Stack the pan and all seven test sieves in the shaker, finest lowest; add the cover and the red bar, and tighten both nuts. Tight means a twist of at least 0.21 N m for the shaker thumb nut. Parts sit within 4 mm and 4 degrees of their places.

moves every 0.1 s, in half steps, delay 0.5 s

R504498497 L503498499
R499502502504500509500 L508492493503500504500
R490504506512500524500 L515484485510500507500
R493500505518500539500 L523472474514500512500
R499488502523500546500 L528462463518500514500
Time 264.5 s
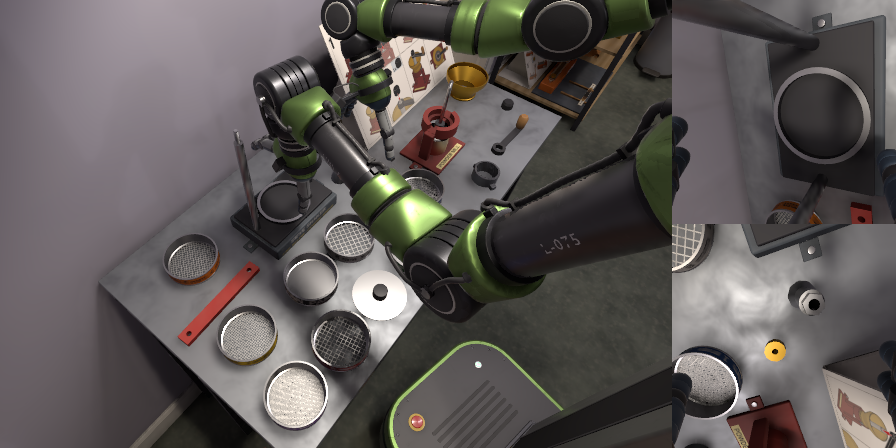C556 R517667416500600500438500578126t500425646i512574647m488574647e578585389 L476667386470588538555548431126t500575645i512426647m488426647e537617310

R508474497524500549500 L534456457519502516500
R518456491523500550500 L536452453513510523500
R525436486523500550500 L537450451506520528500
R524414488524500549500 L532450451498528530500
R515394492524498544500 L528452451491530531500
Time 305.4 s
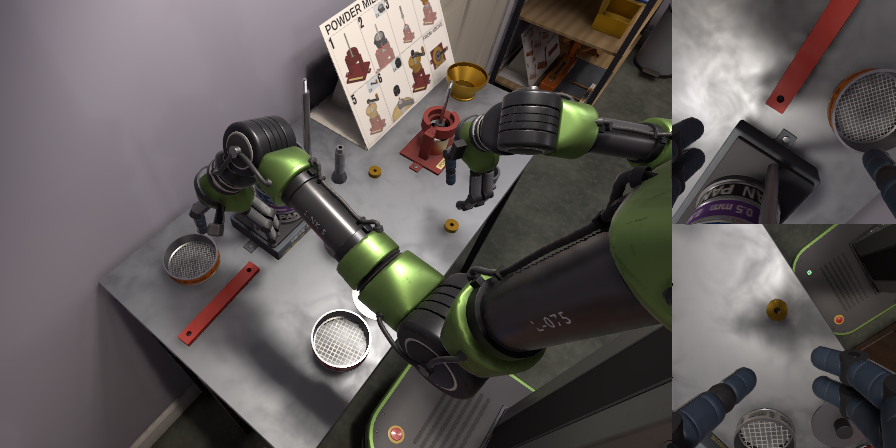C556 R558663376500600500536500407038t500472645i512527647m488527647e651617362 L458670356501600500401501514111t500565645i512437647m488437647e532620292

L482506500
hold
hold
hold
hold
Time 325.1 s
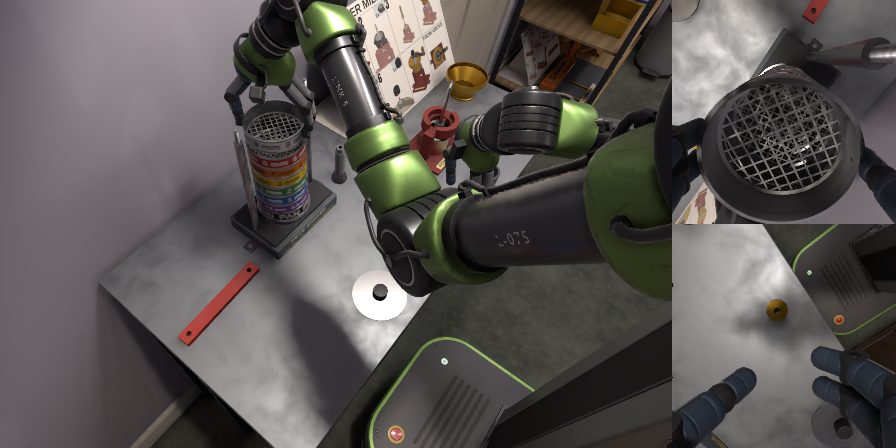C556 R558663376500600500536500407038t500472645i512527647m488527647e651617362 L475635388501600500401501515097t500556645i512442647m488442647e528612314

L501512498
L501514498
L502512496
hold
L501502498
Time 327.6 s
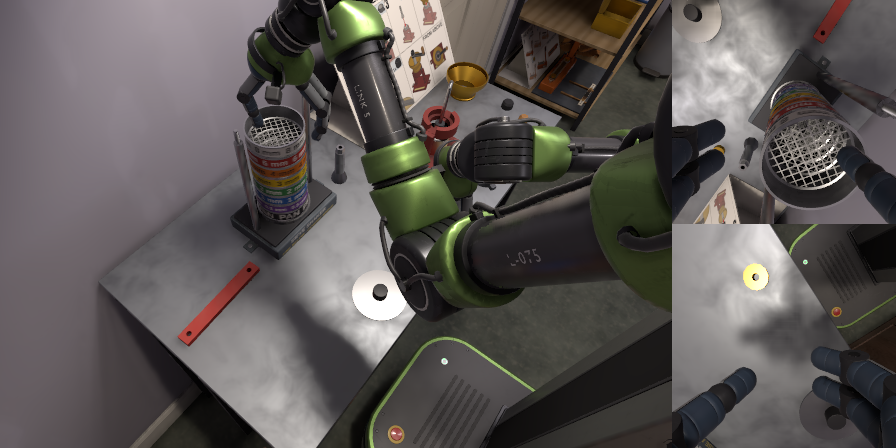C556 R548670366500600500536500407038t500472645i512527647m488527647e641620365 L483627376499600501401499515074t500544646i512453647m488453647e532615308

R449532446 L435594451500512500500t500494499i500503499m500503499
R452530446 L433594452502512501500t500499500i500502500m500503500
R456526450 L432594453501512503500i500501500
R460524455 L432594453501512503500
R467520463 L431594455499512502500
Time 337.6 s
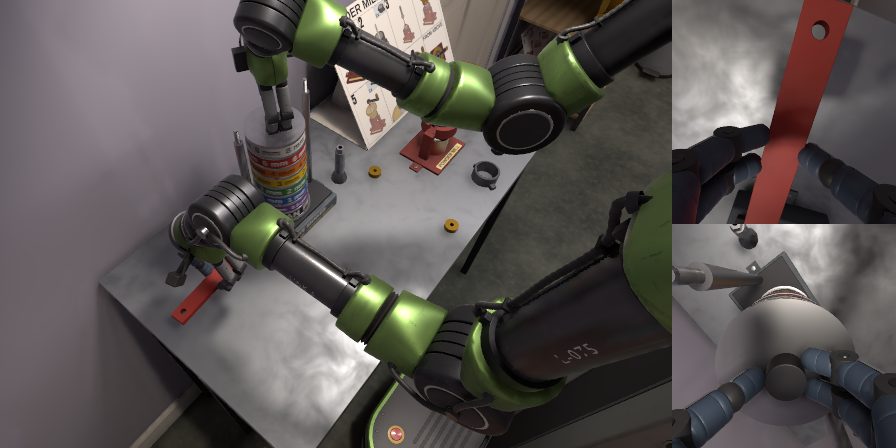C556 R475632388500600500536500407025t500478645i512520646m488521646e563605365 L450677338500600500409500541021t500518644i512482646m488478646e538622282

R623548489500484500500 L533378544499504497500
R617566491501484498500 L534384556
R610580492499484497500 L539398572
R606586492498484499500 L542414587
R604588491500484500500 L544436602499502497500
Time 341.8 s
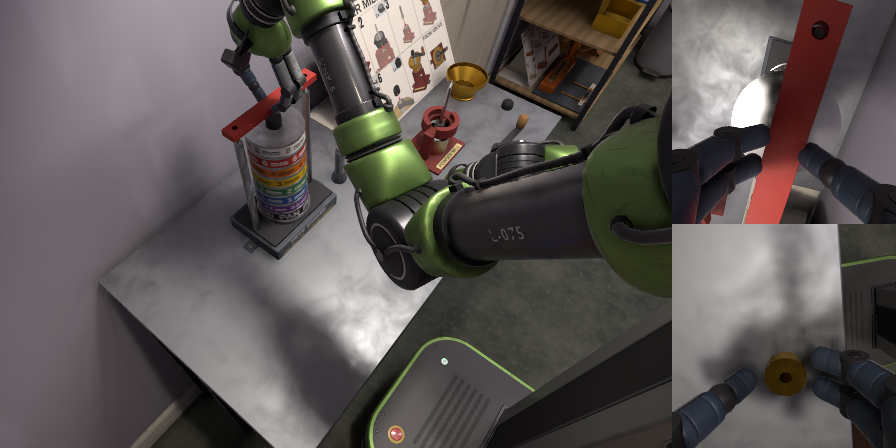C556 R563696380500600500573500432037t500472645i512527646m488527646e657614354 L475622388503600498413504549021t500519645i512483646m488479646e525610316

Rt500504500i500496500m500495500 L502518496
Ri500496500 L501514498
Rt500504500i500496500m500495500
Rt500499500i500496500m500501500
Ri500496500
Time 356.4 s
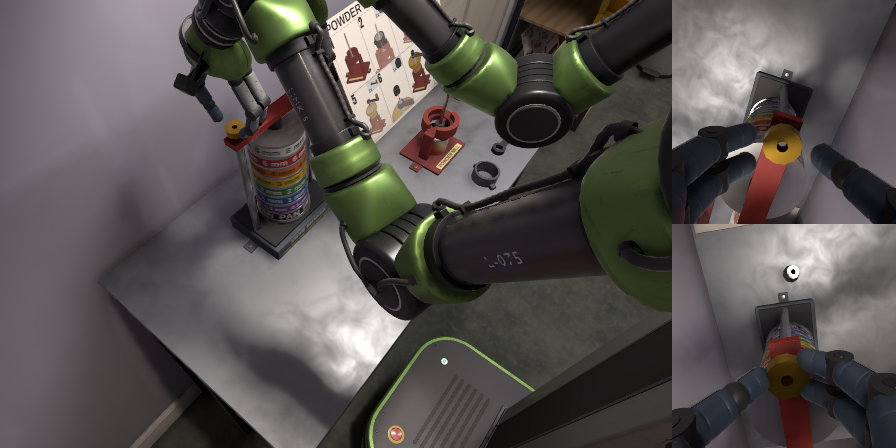C556 R487621404500600500575500434018t500482645i512517646m488518647e572610373 L462619372500600500410500543037t500527645i512473646m488473647e522613308

hold
hold
hold
hold
hold
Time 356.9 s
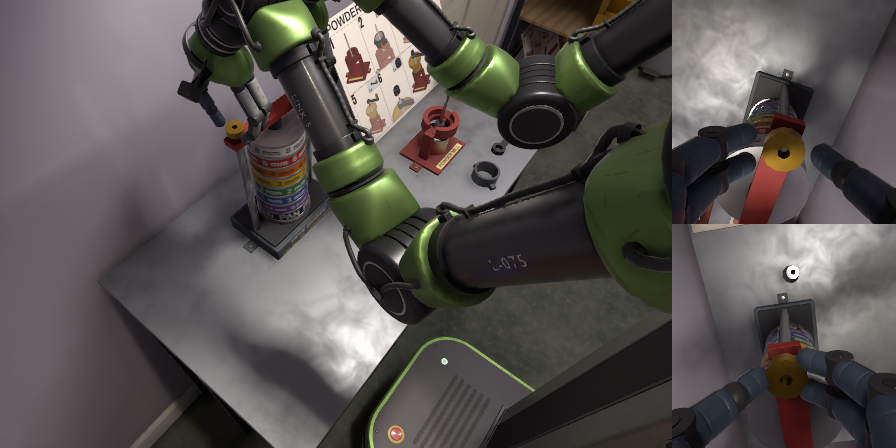C556 R487623404500600500575500434018t500482645i512517646m488517646e573610373 L463622373500600500410500543037t500527645i512473646m488473647e523613308

R505496496t500509497i500493497m500491497 L505500496
R510494494t500499500i500499500m500499500 L508500493
R514494489t500499500i500502500m500502500 L514500491
R518494487t500498499i500503500m500503500 L518498491
R523494490t500499499i500505500m500505500 L522496496
R525496495t500497499i500508500m500508500 L523496503
R527496500t500499499i500507500 L525498508t500499500
R528496503m500505500 L524498510t500497500
R528498503i500503500 L524498510t500495500
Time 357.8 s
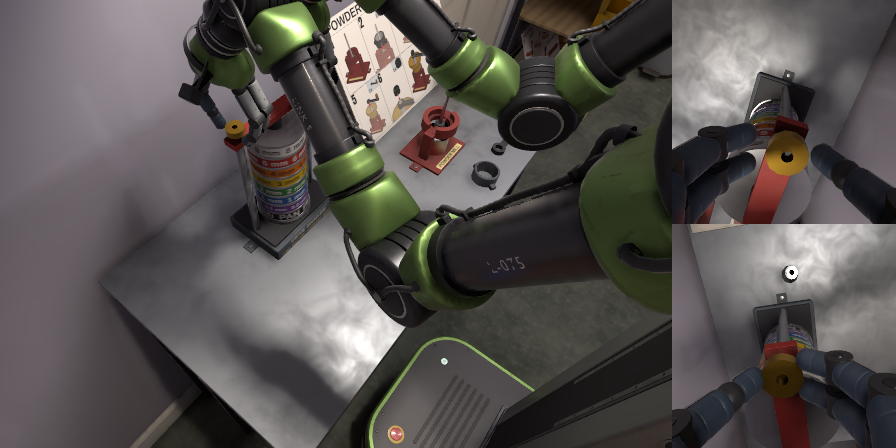C556 R488622403500600500575500434024t500477646i512518646m488517646e573611373 L463622372500600500410500543037t500527645i512473646m488473647e524614307

R527498500t500506498m500502500 L526498507t500493499
R525498495t500507498 L526498502t500491499
R522498491t500508498 L522498496t500490499
R519498485t500508499 L519500490t500490498
R515498481 L517500484t500491498
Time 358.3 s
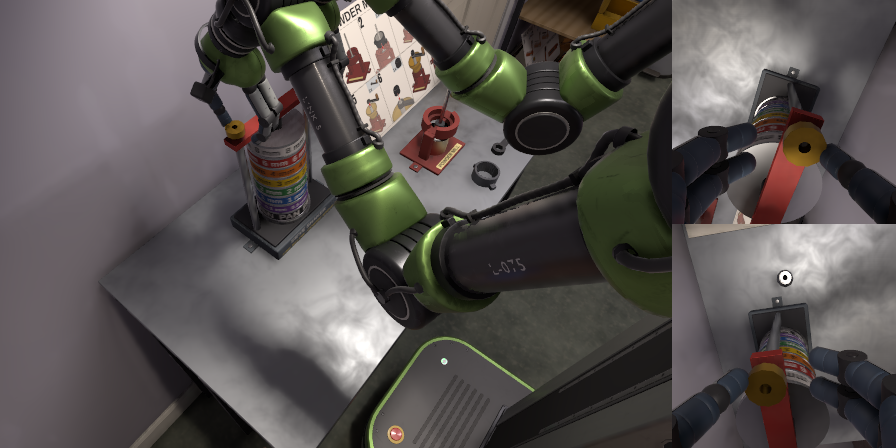C556 R492622403500600500575500434042t500466646i512526646m488525646e576612372 L467622373500600500410500543043t500533646i512473646m488473647e526614307

R509498478t500506500 L515500481
R505498478t500504500 L509500478
R501498476t500502500 L506500476
R497500476 L501500476t500501500
R492500476t500499500 L497500476
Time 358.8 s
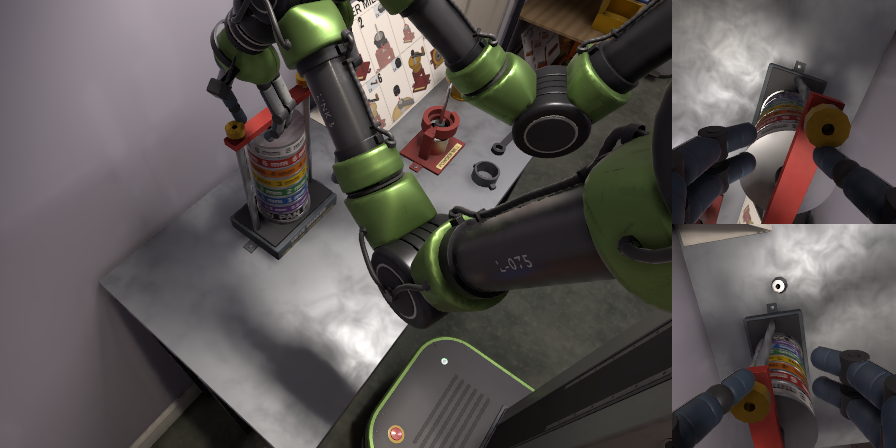C556 R496622403500600500575500433039t500471645i512527646m488527646e579614371 L471622374500600500410500544039t500529646i512473646m488473647e527615306

R487500477t500497501 L494500477t500503501
R485500481t500495501 L490500477t500505501
R482500482 L486502479t500506501
R481500485t500492501 L484502483t500507501
R479500489t500491502 L482502486t500507502
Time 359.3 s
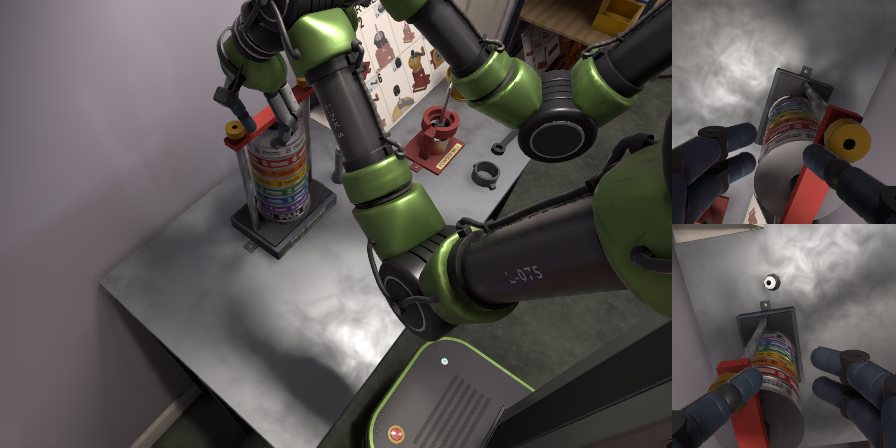C556 R498622399500600500574500433033t500477645i512527646m488527646e580615370 L474622370500600500410500544032t500522644i512473646m488473647e529616304

R478500495t500491502 L480500490t500508502
R479500501t500491502 L479500493t500508502
R481500506t500490502 L479502498t500509502
R484500510 L480502503
R487500516t500491501 L484500510t500507501
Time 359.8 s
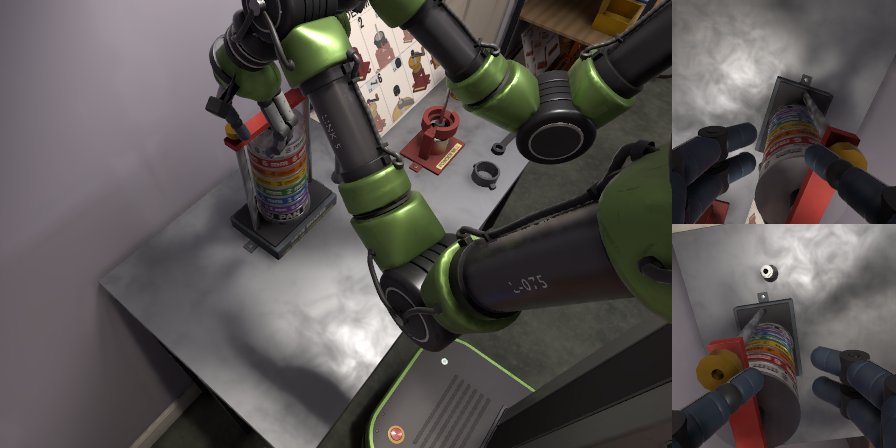C556 R495622395500600500575500433033t500477644i512527646m488527646e578614369 L472622366500600500410500544033t500523644i512473646m488473647e529617302

R493500519 L488498514
R497500519 L492498516
R501498519t500498500 L494498515
R504498518t500500501 L499498515t500499500
R506498519t500502500 L502496517t500498499
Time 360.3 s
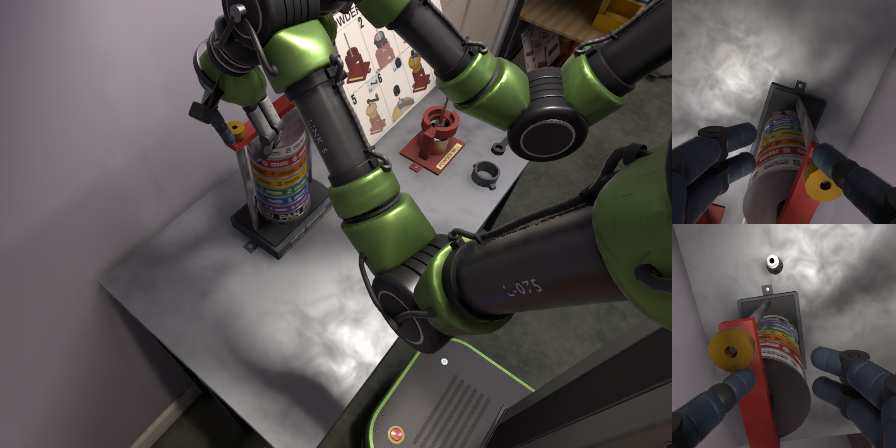C556 R490622394500600500575500434039t500471646i512527646m488527646e575612369 L468622364500600500410500543039t500529646i512473646m488473647e527616302

R510498519t500503500 L505498521t500497499
R514498521t500504499 L509498522t500495499
R518498521t500505499 L511498522t500495499
R520498517t500506499 L515498519t500494499
R523498512t500506499 L519498515t500494499
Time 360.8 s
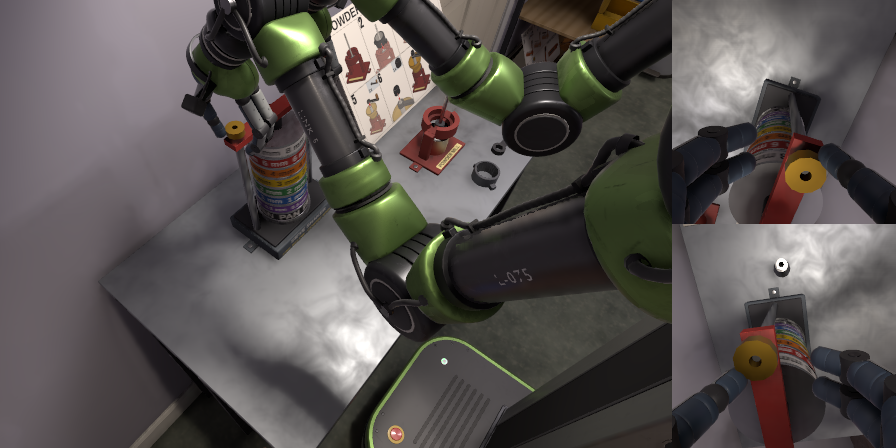C556 R489622398500600500575500434044t500466646i512527646m488527646e574612370 L465622367500600500410500543043t500533646i512473646m488473647e525615304

R526498507t500507499 L523498512t500493499
R526498502 L525498508t500492499
R526498498t500508498 L525498504t500491499
R523498494t500508498 L525498500t500490499
R522498489t500508498 L523498494
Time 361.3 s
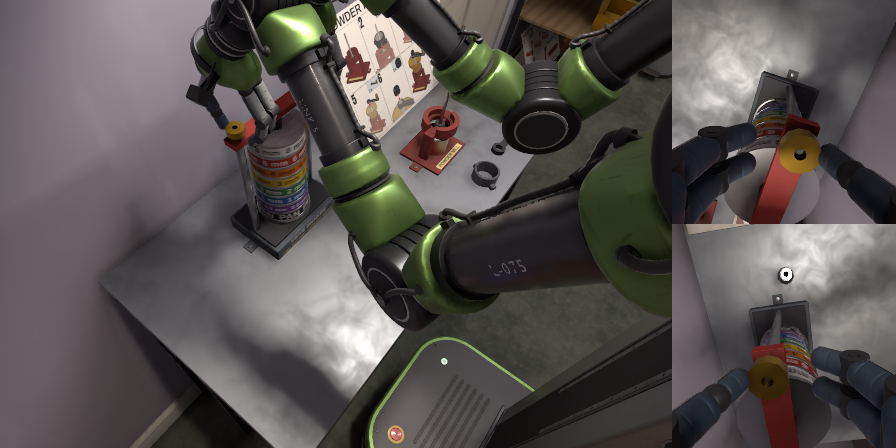C556 R490622402500600500575500434043t500467646i512527646m488527646e575612372 L465622371500600500410500543042t500532646i512473646m488473647e525614306

R519498485t500508498 L520498488t500491498
R515498481t500506499 L518500482
R509498478 L513500480
R505498478 L509500478t500498499
R500498478t500501500 L505500478
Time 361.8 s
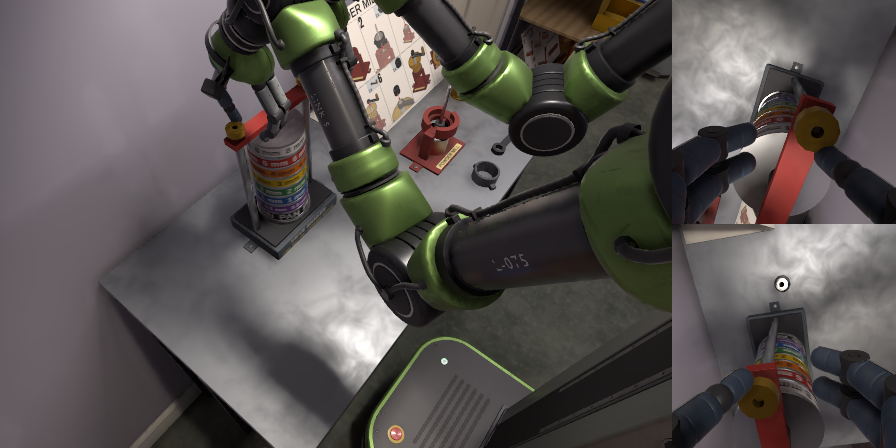C556 R494622404500600500575500433040t500470646i512527646m488527646e578613372 L469622374500600500410500544040t500530646i512473646m488473647e527614307

R497500476t500499501 L501500476t500502501
R492500476t500498501 L499502477t500504501
R490500477t500496501 L495502475t500505502
R486500479t500495501 L491502475t500506501
R482500482t500494501 L487502477t500507502
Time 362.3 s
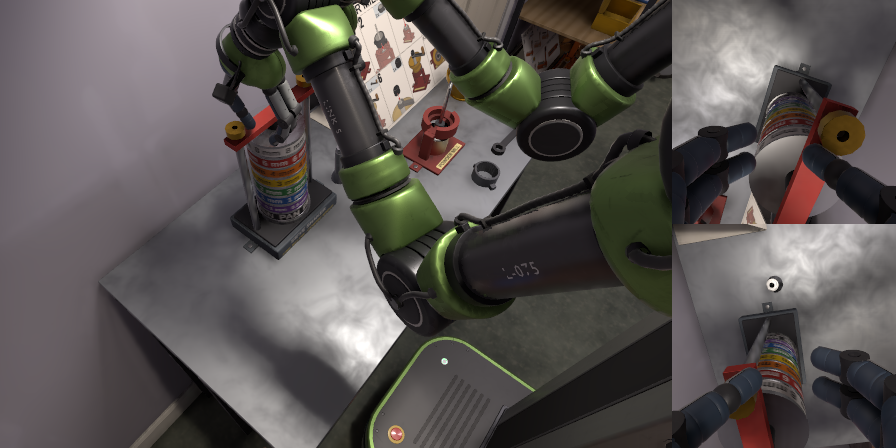C556 R498622400500600500575500433033t500477644i512527646m488527646e580614371 L473622372500600500410500544031t500521644i512473646m488473647e529615305

R479500484t500493501 L483502480t500508502
R479500489t500492502 L481502484t500509502
R478500495t500491502 L479502489t500509502
R479500501t500490502 L479502493t500510501
R481500506t500490502 L480502499t500510501
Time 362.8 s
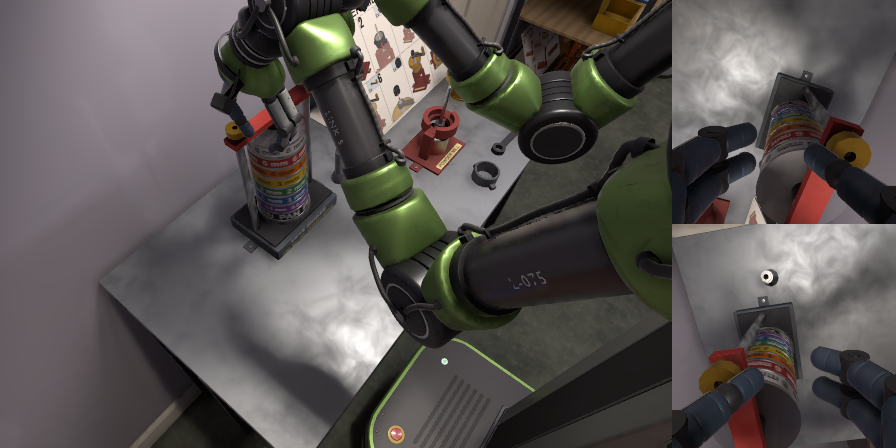C556 R497622396500600500574500433033t500477644i512527646m488527646e580614369 L473622368500600500410500544032t500523644i512473646m488473647e529616302

R484500510t500490501 L482500504
R487500516t500491501 L485500508t500508501
R491500518 L487498511t500505501
R497500519 L493498514t500502501
R501498519t500498500 L496498516
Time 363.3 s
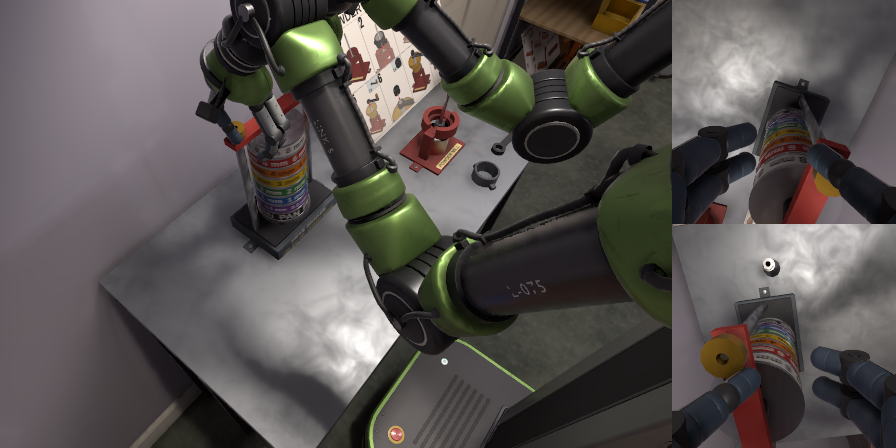C556 R492622394500600500575500434036t500474645i512527646m488527646e577613369 L469622364500600500410500543036t500526645i512473646m488473647e528617301

R504498518t500501500 L499498515t500495499
R507498517t500503500 L501498516t500494499
R509498518t500504500 L504498518t500493499
R511498517t500505499 L508498520t500494499
R511498513t500506499 Lt500494499
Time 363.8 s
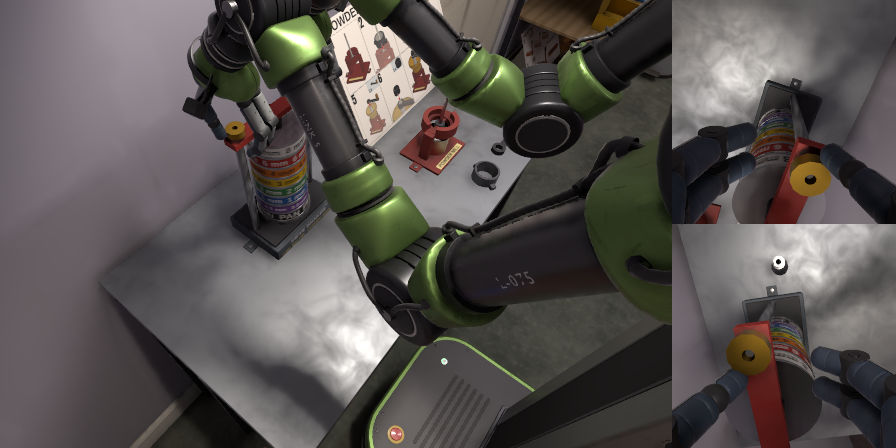C556 R489623397500600500575500434045t500465646i512527646m488527646e574612370 L465623366500600500410500543044t500534647i512473646m488473647e526616303

Rt500506499 Lt500494498
R510498503t500506499 L509496505t500493498
Rt500506499
Rt500507499 Lt500492498
hold
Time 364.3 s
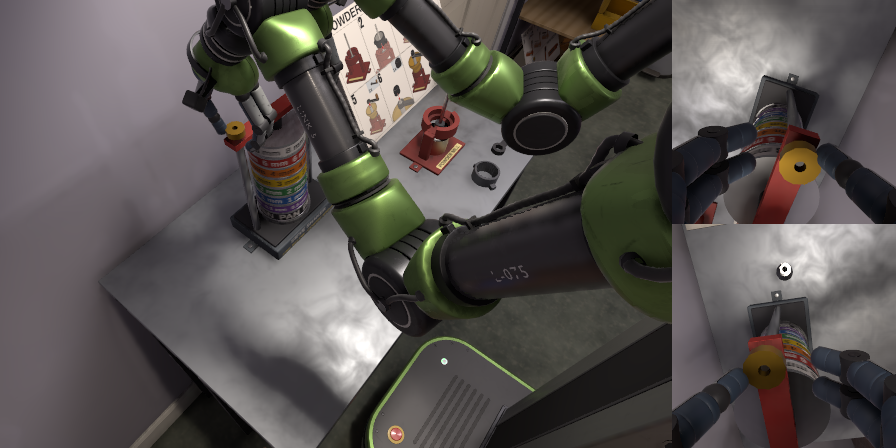C556 R489622401500600500575500434043t500467646i512527646m488527646e575612371 L465623370500600500410500543041t500531646i512473646m488473647e525615305

R509498500t500508498 L511496501t500492499
R514498503 L514496507t500491499
R520498506t500509498 L519498512
R525498508 L522498514
R529498506t500510498 L526498511t500490498
R529498501 L528498508
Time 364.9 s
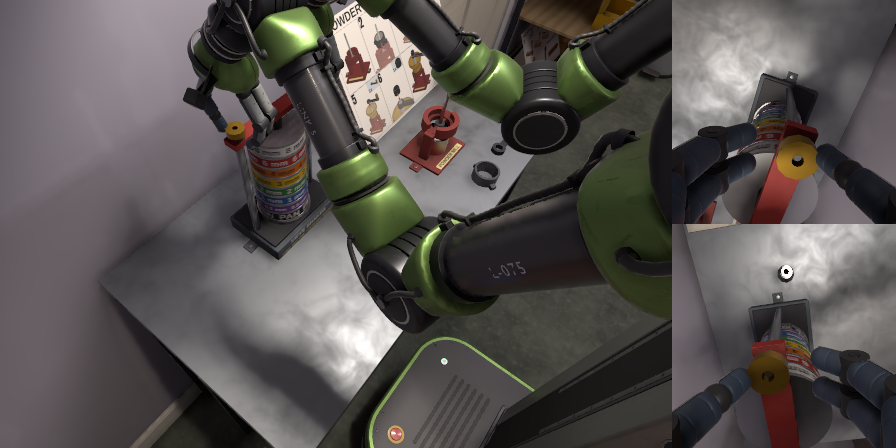C556 R489623401500600500575500434041t500468646i512527646m488527646e575612372 L465623371500600500410500543040t500530645i512473646m488473647e525614306

R527498496t500510498 L528498503t500489497
R525498491t500510498 L526498498t500489497
R521498486 L522498491t500490497
R515498483t500506499 L519498485t500492498
R510498480 L515500483t500495499
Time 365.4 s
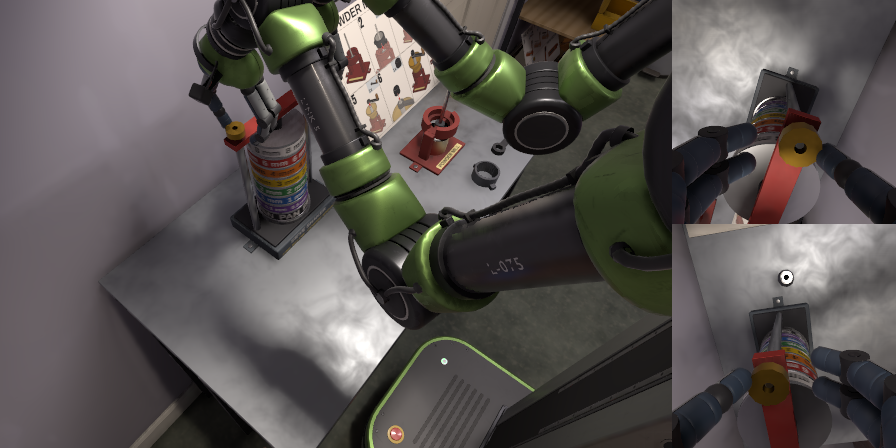C556 R491623403500600500575500434041t500469646i512527646m488527646e577613372 L466623373500600500410500543040t500530646i512473646m488473647e526614307

R506500480t500500501 L512500481t500498500
R504500479t500496501 L507502481t500501501
R501500480t500494501 L506500480t500504501
R498500478t500493501 L505502478t500505501
R494500477t500493501 L500502475t500506501
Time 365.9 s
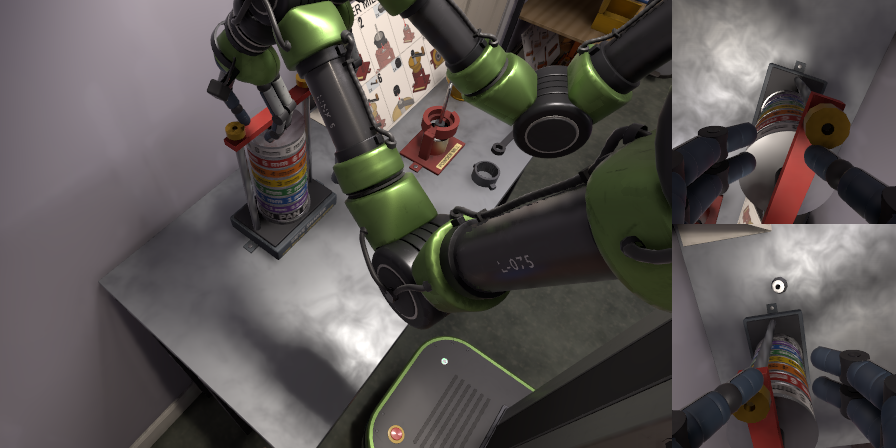C556 R497622403500600500575500433032t500478644i512527646m488527646e580614371 L471622374500600500410500544032t500522644i512473646m488473647e528615306

R488500476t500493501 L496502473t500506501
R482500477t500492501 L489502474t500506502
R479500480 L485502477t500507502
R478500486t500491502 L482502479t500508502
R477502492t500490502 L481502485t500509502
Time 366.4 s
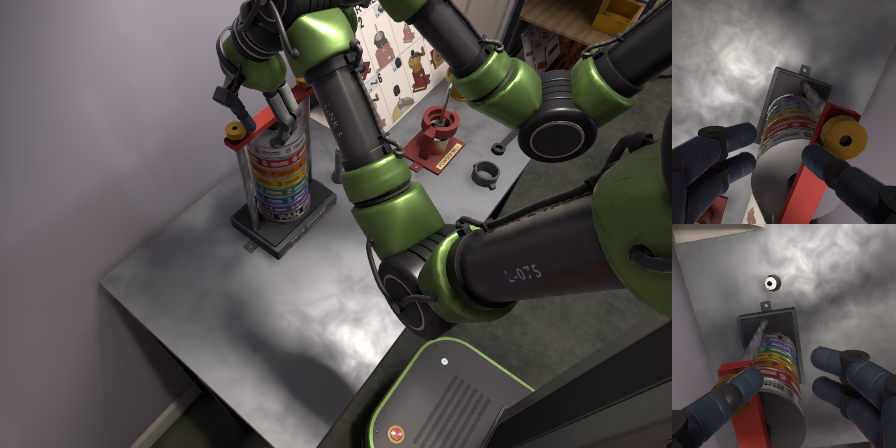C556 R498622399500600500574500433033t500477645i512527646m488527646e580615370 L473622371500600500410500544031t500521644i512473646m488473647e529616304

R477502497t500490502 L479502489t500509502
R478502502t500489502 L479502493t500510502
R480500508t500489502 L480502499t500510501
R485500512 L484502505t500509501
R488500514t500491501 L486500509
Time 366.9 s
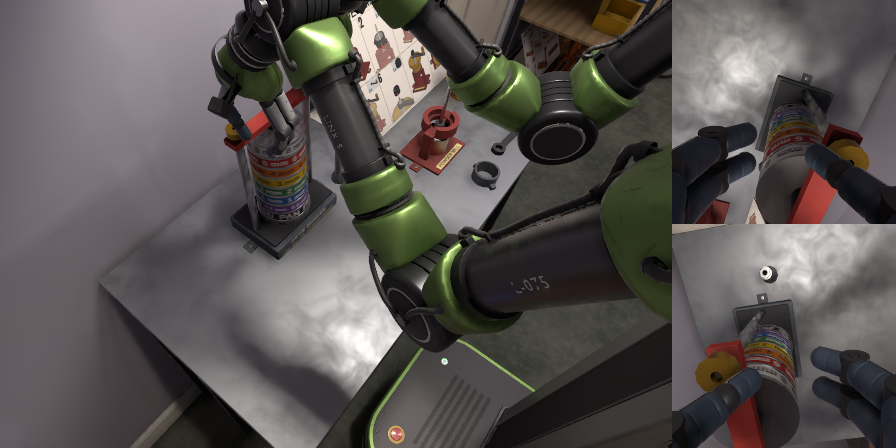C556 R495622395500600500575500433034t500475644i512527646m488527646e579614369 L472622366500600500410500544034t500524645i512473646m488473647e529617301

R493500517 L489498512
R498500517t500498500 L493498514t500502500
R500498518t500501500 L494498515t500499500
R502498517t500503500 L499498515t500496499
R505498516t500505499 L501498516t500494499
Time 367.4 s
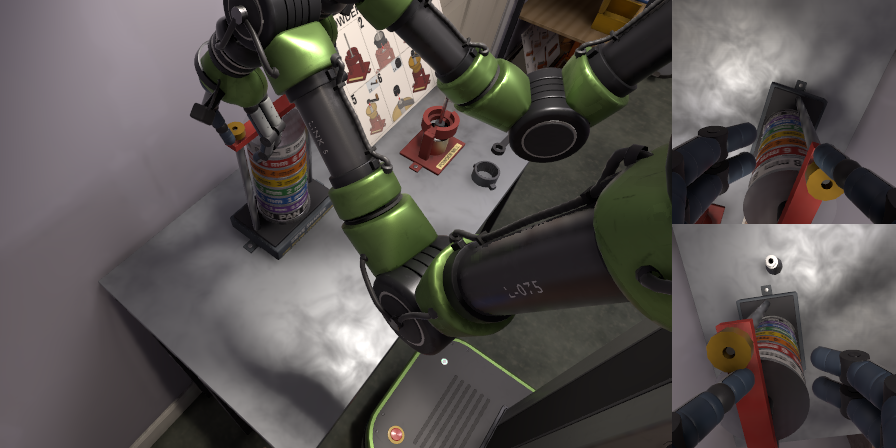C556 R490623394500600500575500434041t500469646i512527646m488527646e575612369 L467623364500600500410500543041t500531646i512473646m488473647e527616301

R509498518t500505499 L504498518t500494499
R513498518t500506499 L508498520t500494499
R518498518t500506499 L514498521t500494499
R523498516t500507499 L518498521
R525498513t500507499 L522498518t500494499
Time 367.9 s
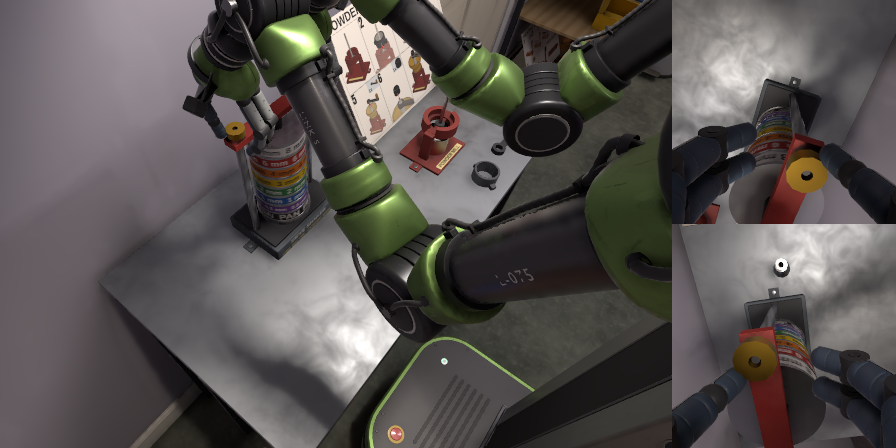C556 R489623398500600500575500434045t500465647i512527646m488527646e574612371 L465623368500600500410500543043t500533646i512473646m488473647e526615304

R528498508t500508499 L525498513t500493499
R528498503t500508499 L526498507t500492499
R526498498t500509499 L526498502
R524498492 L526498498t500491498
R520498488t500508498 L523498494t500490498
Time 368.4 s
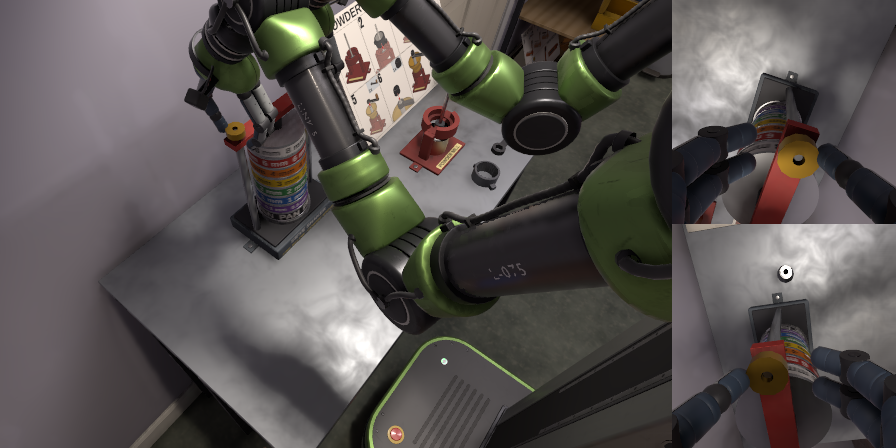C556 R490623402500600500575500434042t500468646i512527646m488527646e575612372 L465623371500600500410500543041t500531646i512473646m488473647e525614306

R517498484 L520498488
R513498480 L515500483
R509500478 L513500480
R505500478t500501500 L509500478t500498499
R500500478 L506500476t500501500
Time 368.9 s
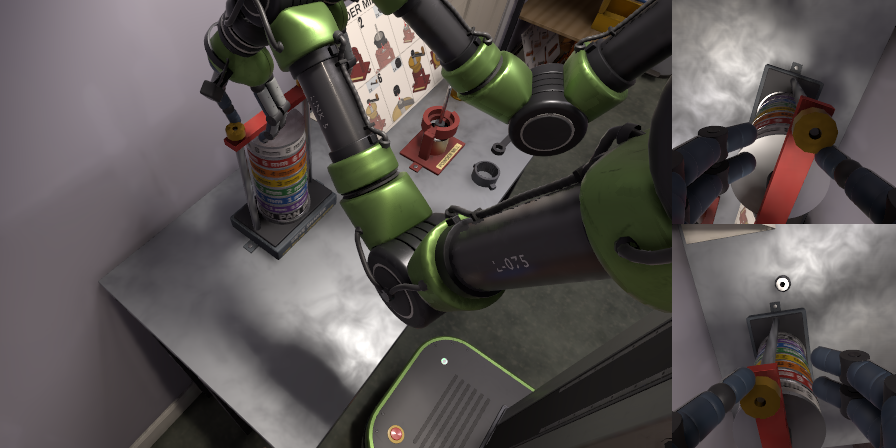C556 R495623404500600500575500433038t500472646i512527646m488527646e579614372 L469623374500600500410500544040t500530646i512473646m488473647e527615307

R496500478t500496501 L501502476t500503501
R493500478t500495501 L499502477t500504501
R490500477t500494501 L497502476t500505501
R486500479t500493501 L491502475t500506501
R482500482t500492501 L487502477t500507502
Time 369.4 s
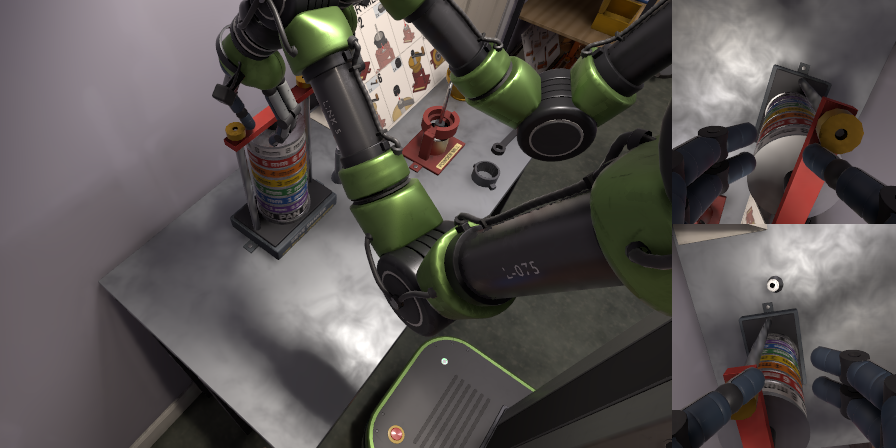C556 R498623400500600500575500433032t500478644i512527646m488527646e581615370 L473623372500600500410500544031t500521644i512473646m488473647e529616305

R478500486t500492502 L483502480t500508502
R478500491t500491502 L481502484t500509502
R477502497t500491502 L479502489t500509502
R478502502t500490502 L479502493t500510502
R481502506t500490502 L480502499
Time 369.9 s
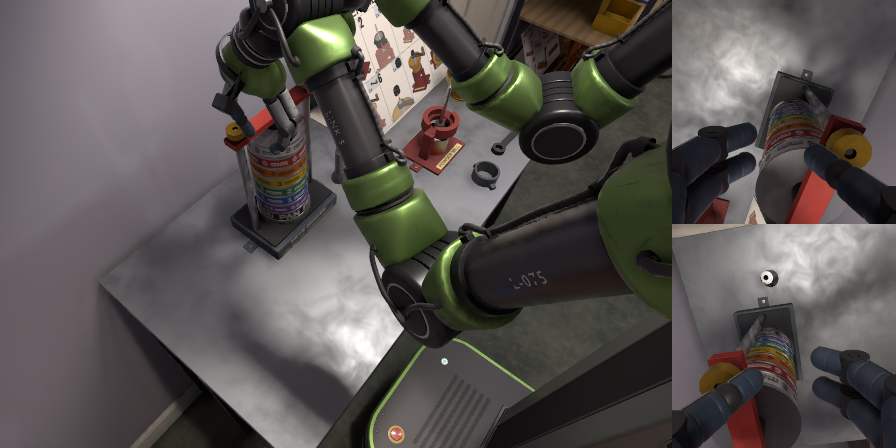C556 R497623396500600500575500433033t500477644i512527646m488527646e580614369 L473623368500600500410500544033t500523644i512473646m488473647e529617302

R483500511t500490502 L480502503t500510501
R478500516 L477500506
R474500520t500494501 L471498508
R480498526t500497500 L474498516t500501500
R491496531t500503499 L483498525t500495500
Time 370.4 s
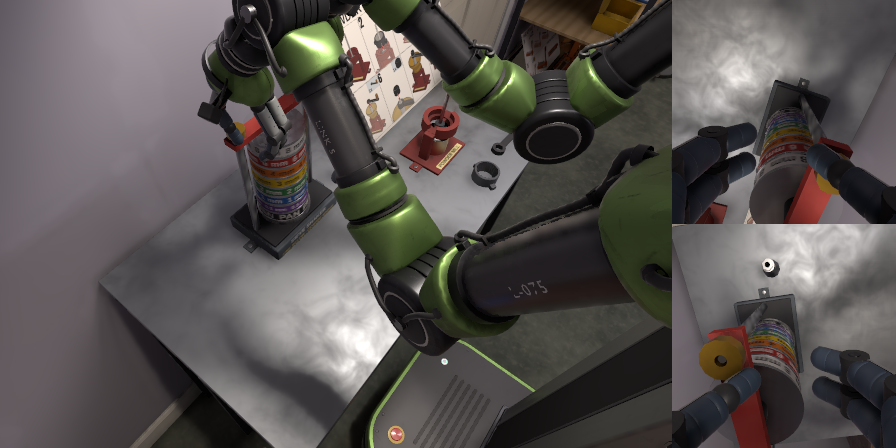C556 R493623394500600500575500434035t500475645i512527646m488527646e577613369 L470623364500600500410500543034t500525645i512473646m488473647e528617301

R505496534t500506499 L494498533t500494499
R513498532t500506499 L503498533
R513498523 L508498524
hold
L503498504t500499500
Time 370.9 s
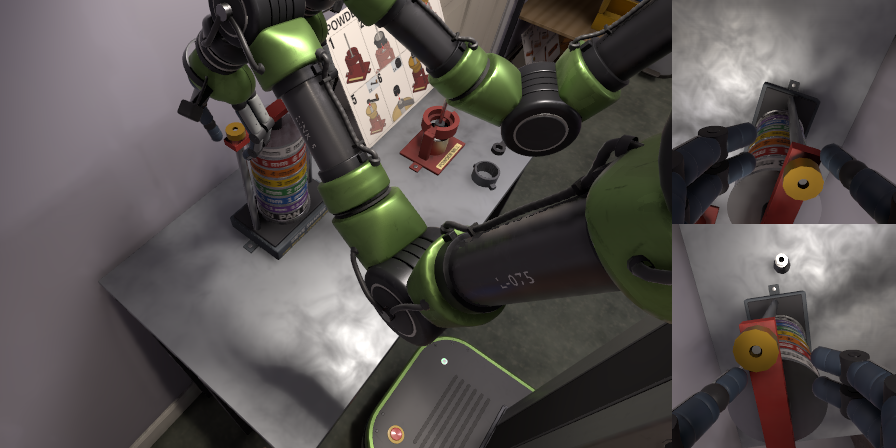C556 R487623397500600500575500434045t500465647i512527646m488527646e573611370 L464623366500600500410500543044t500534646i512473646m488473647e525615303

R503500499t500501500
hold
hold
hold
hold
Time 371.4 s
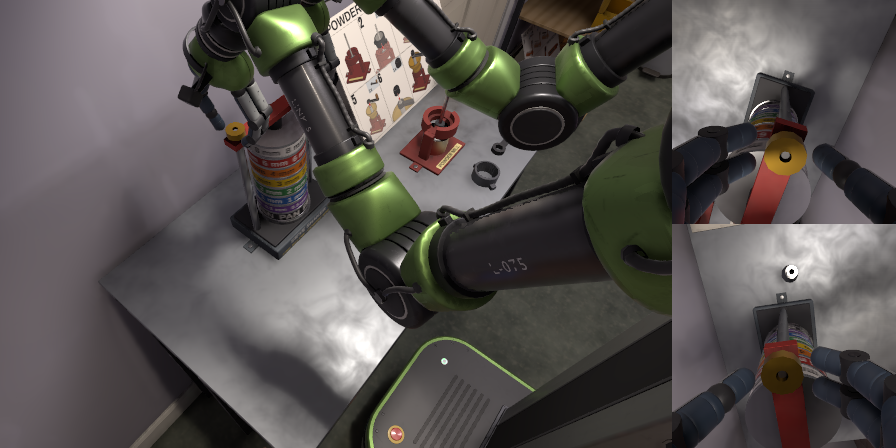C556 R488623403500600500575500434039t500471646i512527646m488527646e573611373 L463623372500600500410500543039t500529645i512473646m488473647e524614307

L504498500
hold
hold
hold
R502500501500498500500t500503500i500497500m500497500 L501502498500490500500t500497500i500504500m500503500
R502502501500494500500t500505499m500498500 L500504500500474500500t500493498i500505499m500506498
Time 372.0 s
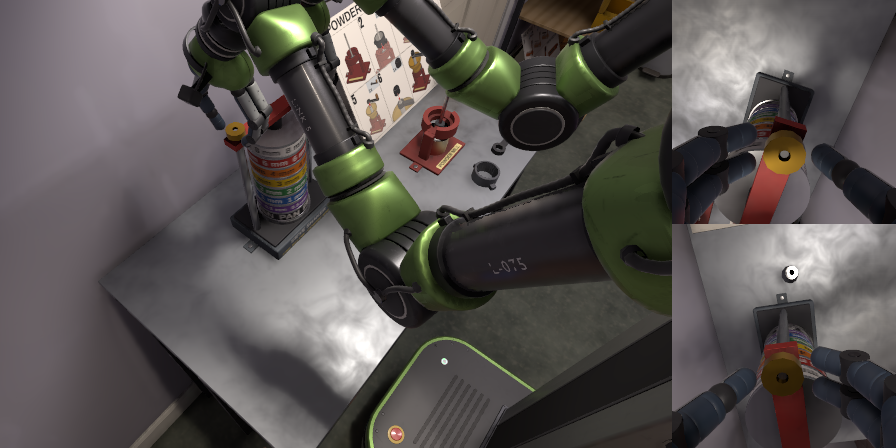C556 R488623403500600500575500434038t500472646i512527646m488527646e573611373 L463623372500600500410500543038t500528645i512473646m488473647e524613307

R502502501500486500500t500515496i500489498m500490498 L500502500500438500500t500498500i500502500m500503500
R502502501500480500500t500504499i500498500m500498500 L501500498500402500500t500492498i500506499m500507499
R503500499500474500500t500512496i500491497m500491498 L503498499499378502500t500483494i500513496m500513496
R504500497500478500500t500497501i500499501m500499501 L503498499499380502500t500497500i500502500m500502500
R504498497500510500500i500502501m500502501 L503496499499442502500t500490497i500507498m500507498
R504498497500550500500t500508498i500495499m500494499 L503496499499514502500t500480491i500513495m500517494
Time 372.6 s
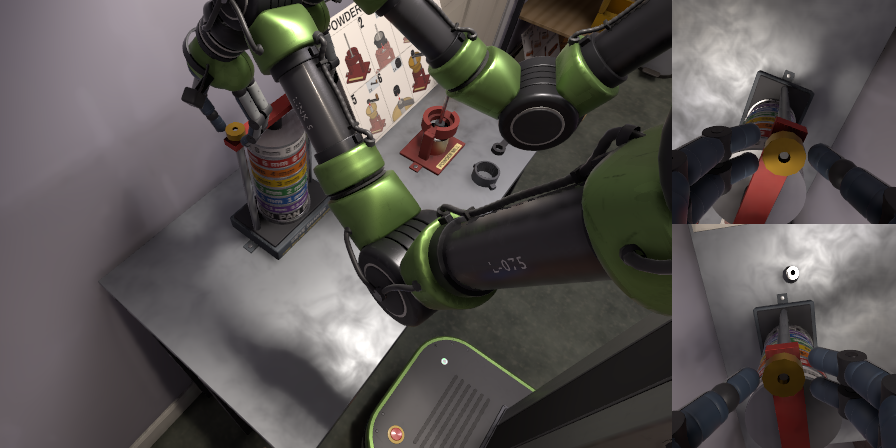C556 R488623404500600500576500435033t500475645i512525646m488525646e573611373 L463624372500600500406500534031t500524644i512476646m488477646e524613307

R504498497500592500500t500522491i500485494m500484494 L503498499500580500500t500473486i500520492m500522490
R502498496500618500500t500531484i500477490m500477490 L503498499500614500500i500518493m500521491
R504498497502632501500t500528486i500481492m500481492 L504496500502632501500t500473487i500519493m500523491
R504496497502624501500t500521491i500486495m500486495 L504496500502624501500t500480491i500515495m500518494
R504494497502562501500t500506498i500495499m500495499 L504496500502564501500t500493498i500505499m500506499
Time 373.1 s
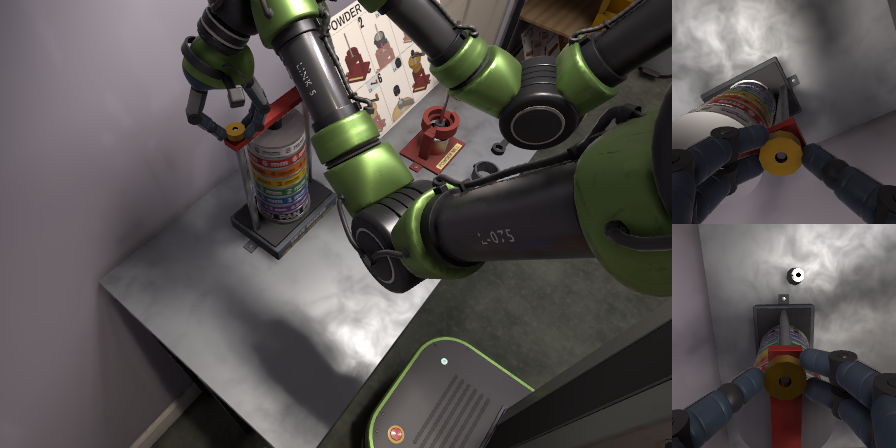C556 R488624404500600500580500441026t500478645i512520646m488521646e574611373 L462624372500600500405500468021t500520644i512482645m488480646e522609315

R504496497503486499500t500498500i500501500m500501500 L505496498502488501500t500501500i500499500m500499500
R503496499501422498500t500497500i500502500m500502500 L505496498502424501500t500501500i500499500
R503498499500386500500 L505498498501388503500m500499499
R503498499500370500500 L503498499499370502500
R503498499501376503500t500497502i500501502m500503502 L502498501499376502500t500503502i500497502m500498501
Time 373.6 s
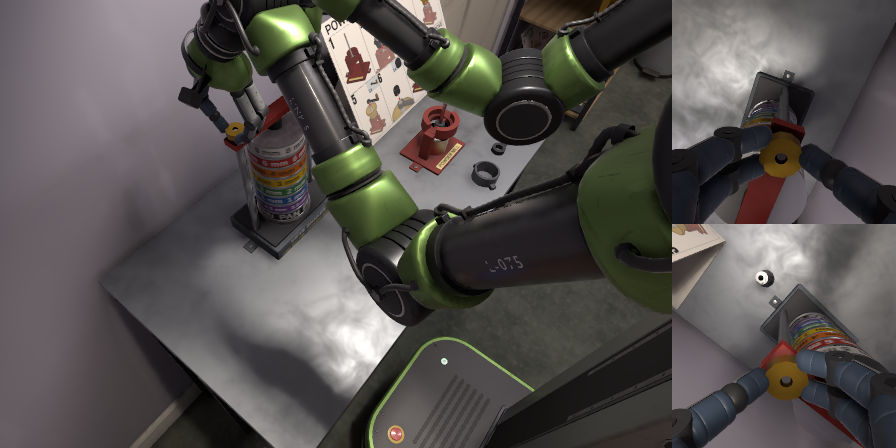C556 R488624404500600499515499401018t500482643i512516645m488517645e567607371 L462624372501600499409501541019t500518643i512484645m488482645e523613307

R500498500501440503500t500509498i500495499m500494499 L502498501499438502500t500492498i500506499m500507499
R501498498501514503500t500521492i500485495m500485495 L501498498499514502500t500480492i500515495m500516495
R502498496499578502500t500531485i500477490m500475490 L502498496500580500500t500475488i500520492m500520492
R502498496500614500500t500527487i500479491m500478491 L502498496500614500500t500477490m500516494
R504496497500632500500t500525488i500481492 L502496496500630500500t500476489i500521491m500518493
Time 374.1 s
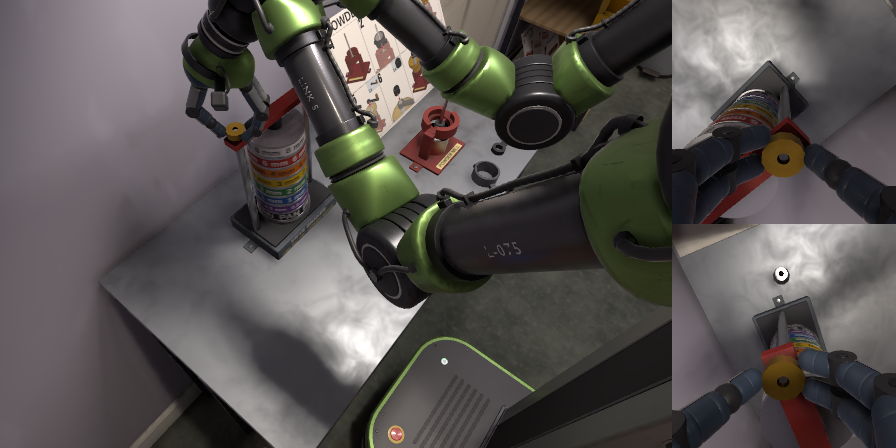C556 R488624404501600500559499420025t500477644i512518645m488520645e571610372 L463624372501600501400501494023t500522644i512482645m488480645e523611311

R504496497502626501500t500519493i500486495m500485495 L503496499502624501500t500481492i500517494m500514495
R501496498504564502500t500506498i500495499m500495499 L501496498502564501500t500493498i500506499m500505499
R501496498503488499500t500499500i500501500m500501500 L502496496503490504500t500501500i500499500m500499500
R501498498500424500500t500498500i500502500m500502500 L502498496501424503500t500502500i500498500m500498500
R503498499500388500500 L502498496500386500500
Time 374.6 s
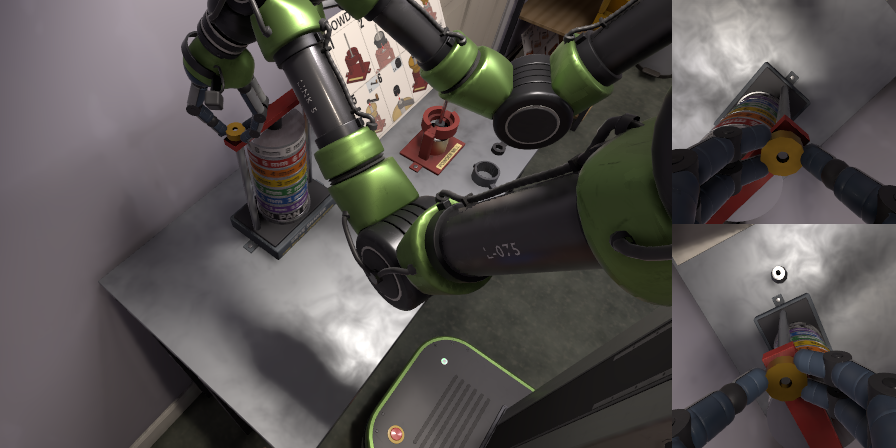C556 R488624404501600499544499410018t500481643i512515645m488517645e571610372 L462624372501600500401501513019t500519643i512483646m488484645e523612311

R503498499502370501500 L503498499500370500500
R501498498501376503500t500497501i500502501m500501501 L503496499499376502500t500503501m500498501
R500498500501440503500t500510497i500493498m500493498 L502496501498438504500t500492498i500508498m500508498
R500498500501514503500t500522491i500484494m500483494 L500498500499514502500t500480492i500517493m500517494
R502498496500580500500t500526489i500480492m500480492 L501500498500580500500t500471486i500524490m500523490
